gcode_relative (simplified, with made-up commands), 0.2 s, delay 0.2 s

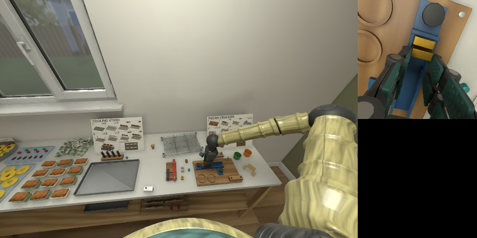R 564 -386 78, 0 0 -100, 98 -21 0, 28. Base. Camera 134 -28 864, 77 -24 -60, -30 -95 0

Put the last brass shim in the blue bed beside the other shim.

G91 G1 X0.1 Y0.3 Z-3.1 A0.0 B0.0 C0.0 S19.7
